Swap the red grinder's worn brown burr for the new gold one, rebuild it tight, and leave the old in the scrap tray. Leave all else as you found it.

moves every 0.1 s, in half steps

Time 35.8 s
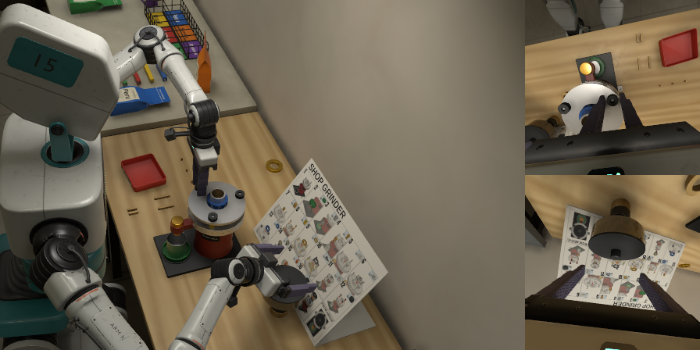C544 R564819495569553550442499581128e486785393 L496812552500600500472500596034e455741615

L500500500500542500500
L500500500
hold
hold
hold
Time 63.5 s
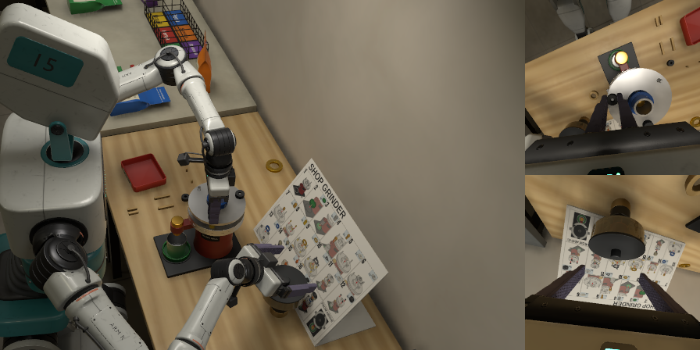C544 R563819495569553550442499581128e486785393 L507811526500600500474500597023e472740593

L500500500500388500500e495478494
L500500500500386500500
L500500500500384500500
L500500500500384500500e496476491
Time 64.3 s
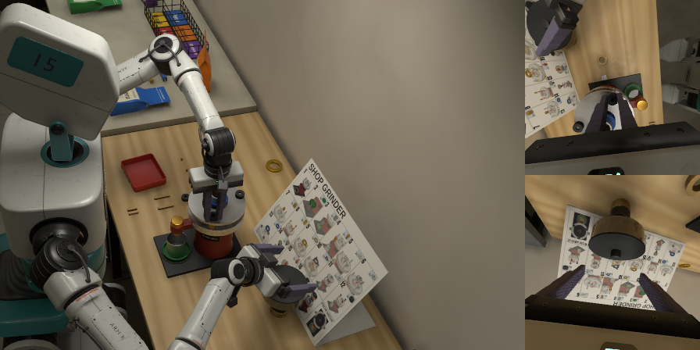C544 R564819495569553550442499581128e486785393 L506811526500600500410500456023e469730590

L500502500500386500500
L502502499500386500500e490472485
L502502499500384500500
L502502499500384500500
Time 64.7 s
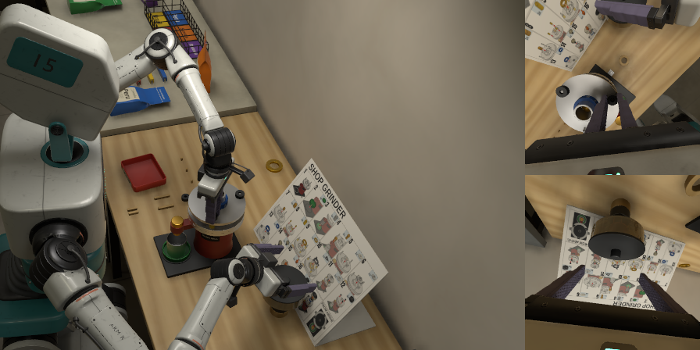C544 R563819495569553550442499581128e486785393 L506811526500600500477500403023e467724586

L502500499500384500500
L500500500500384500500e488468479
L500500500500384500500
L500500500500384500500
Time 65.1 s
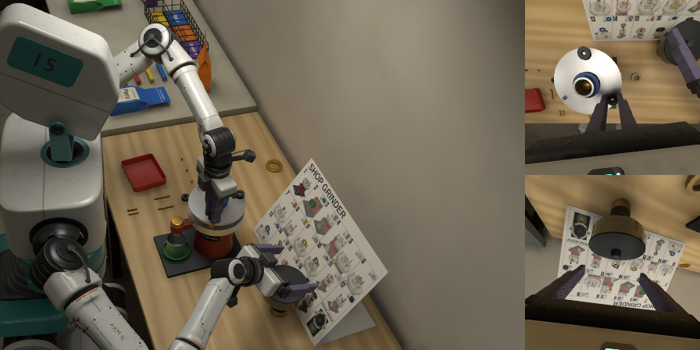C544 R564819495569553550442499581128e486785393 L506811526500600500561500421023e465717582

L500500500500384500500
L501500502500388500500e483468468
L501500502500404500500
L501502502500424500511
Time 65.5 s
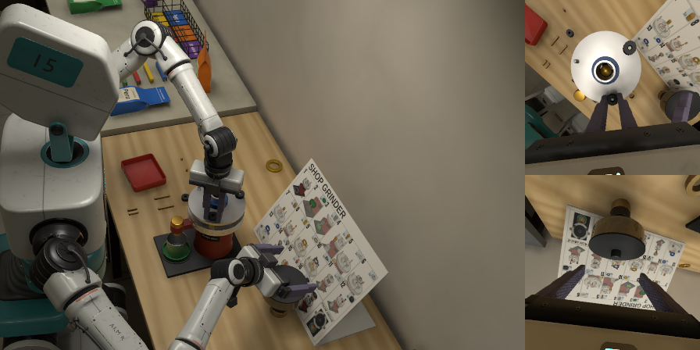C544 R563819495569553550442499581128e486785393 L506811526500600500599500487023e461711576

L501502502500456500500
L501502502500484500500
hold
hold
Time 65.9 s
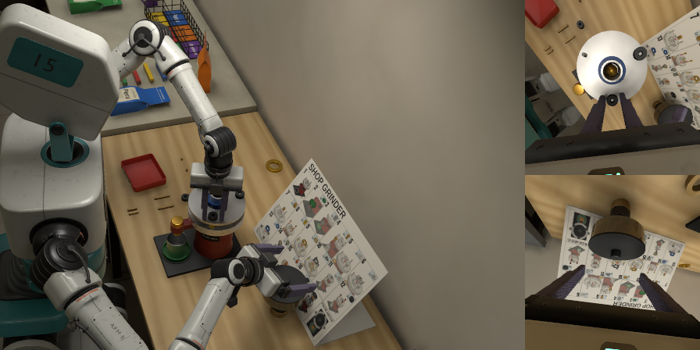C544 R564819495569553550442499581128e486785393 L507811526500600500600500501034e460709574

L499500498
hold
hold
hold
L500500500500548500500
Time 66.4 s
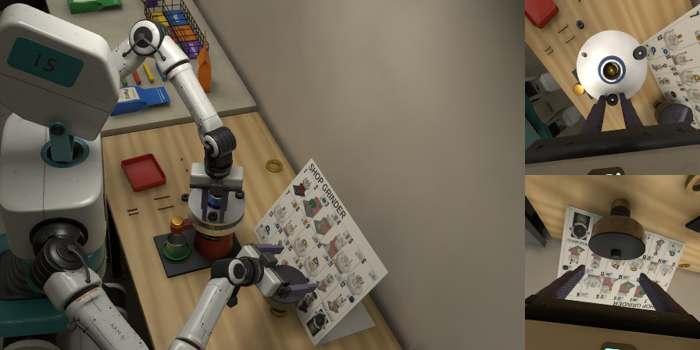C544 R564819495569553550442499581128e486785393 L507811526500600500600500500034e460709574

L500500500500598500500
L501500502500614500500
L500500500500616500500
L500500500500616500500
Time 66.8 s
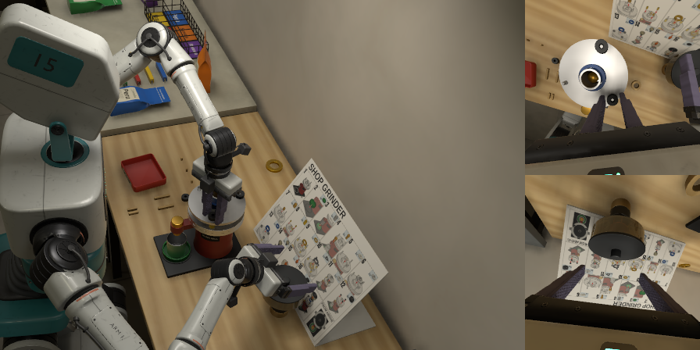C544 R564819495569553550442499581128e486785393 L506811526500600500569500428034e464716581

L502500499500616500500e511526523
L502500499500616500500
L500500500500616500500
L498502501500616500500
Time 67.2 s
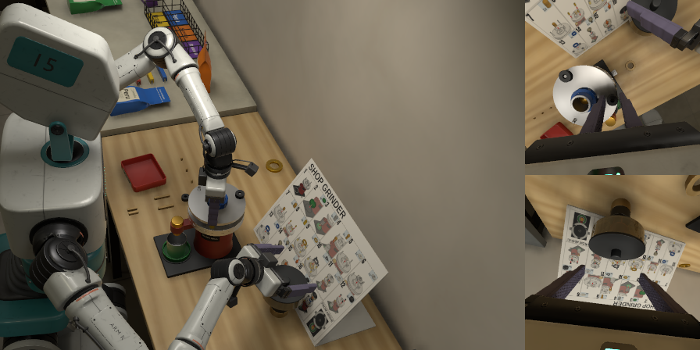C544 R564819495569553550442499581128e486785393 L507811526500600500487500401034e467723586

L500502500500616500500
L500500500498614501500e507524514
L500500500498614501500
L501500502500616500500
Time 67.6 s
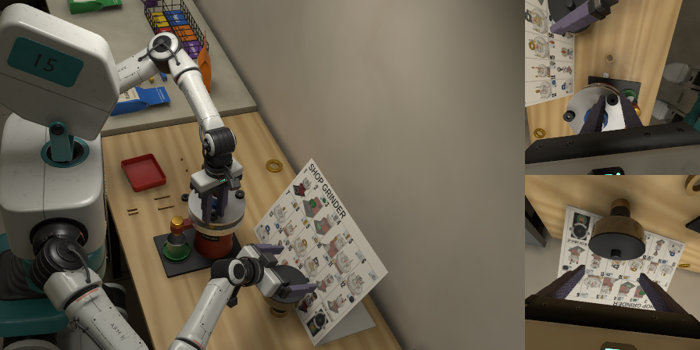C544 R564819495569553550442499581128e486785393 L507811526500600500422500438034e469729589

L500500500500616500500
L500500500500616500500e507520505
L500500500500616500500
L499500498500616500500
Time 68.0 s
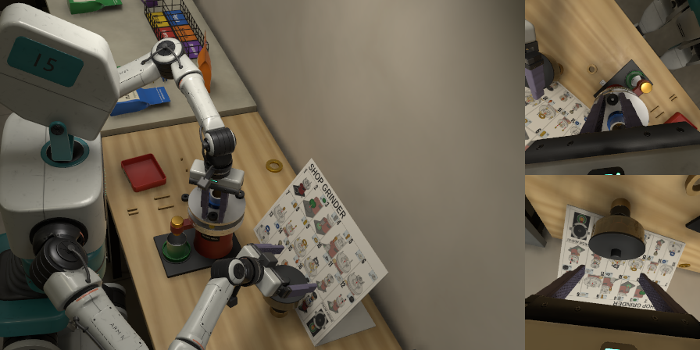C544 R564819495569553550442499581128e486785393 L507811526500600500402500522034e471734591

L500500500500616500500
L500500500500616500500e504518505
L500500500500612500500
L500500500500598500500
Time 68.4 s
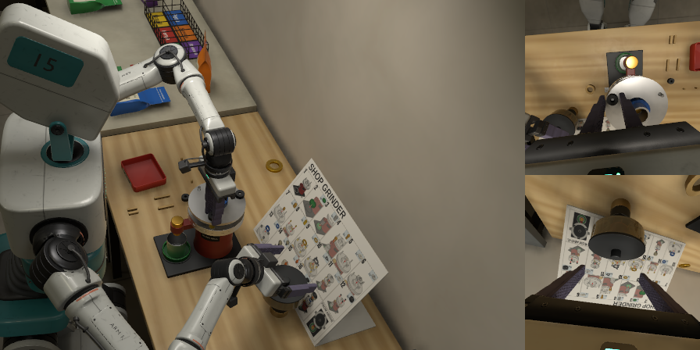C544 R564819495569553550442499581128e486785393 L507811526500600500464500593034e472739592

L500502500500576500466
L500500500500542500500
hold
hold
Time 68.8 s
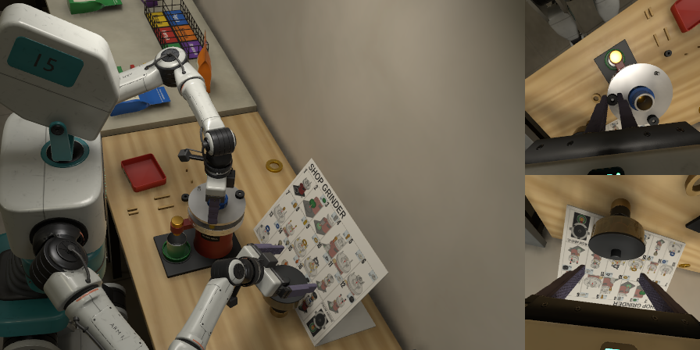C544 R564819495569553550442499581128e486785393 L507811526500600499500501600023e472741593

L500500500502492499500
L500500500502450499500
L500500500500406500500e496480495
L500500500500388500500
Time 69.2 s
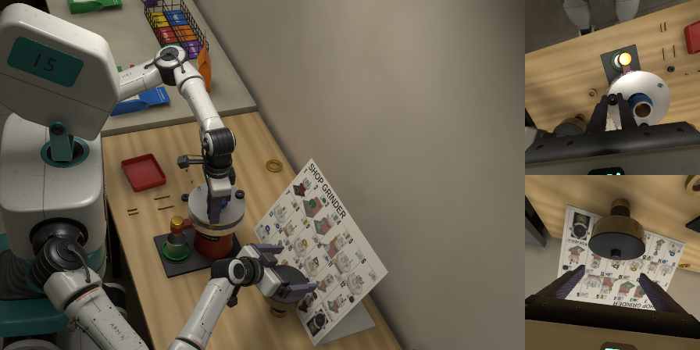C544 R564819495569553550442499581128e486785393 L507811526500600500464500593023e472739592

L500500500500384500500
L500500500500384500500e493476495
L500500500500384500500
L500500500500384500500
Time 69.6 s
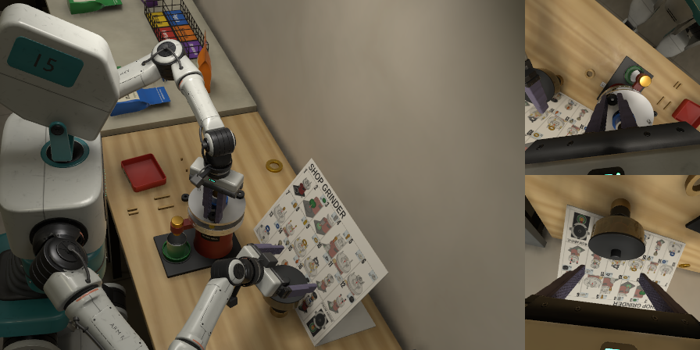C544 R563819495569553550442499581128e486785393 L506811526500600500405500531023e471734591

L500500500500384500500
L500500500500384500500e491472491
L500500500500384500500
L500500500500384500500
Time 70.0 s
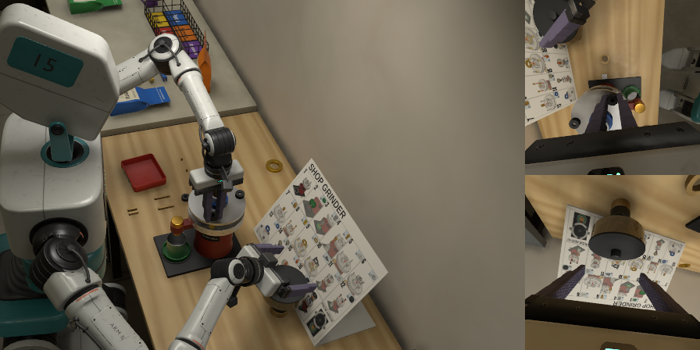C544 R564819495569553550442499581128e486785393 L506811526500600500411500455023e469729589

L500500500500384500500
L500500500500384500500e489468483
L500500500500384500500
L500500500500384500500
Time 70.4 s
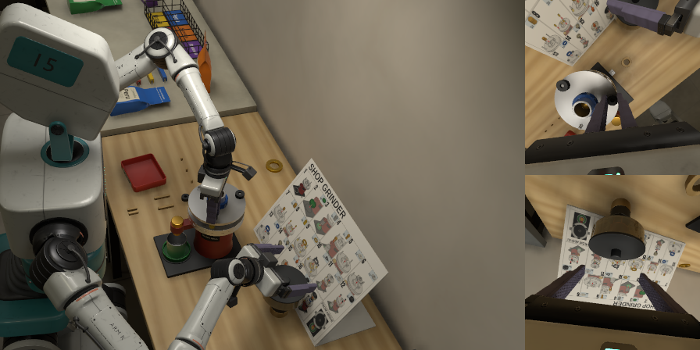C544 R564819495569553550442499581128e486785393 L506811526500600500489500401023e467722586

L500500500500384500500
L500500500500384500500
L500500500500384500500e484466472
L500500500500384500500
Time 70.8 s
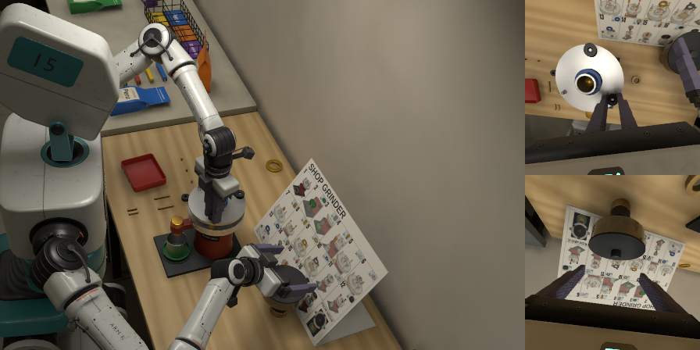C544 R564819495569553550442499581128e486785393 L506811526500600500570500429023e464716581

L500500500500384500500
L501500502500384500500
L500500500500392500500
L500496500502434499500
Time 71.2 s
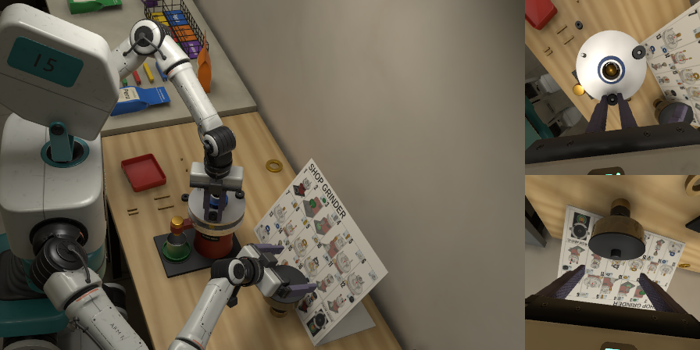C544 R564819495569553550442499581128e486785393 L506811526500600499600500498023e460709574

L500492500500478500500
L500494500500496500500
hold
L500500500
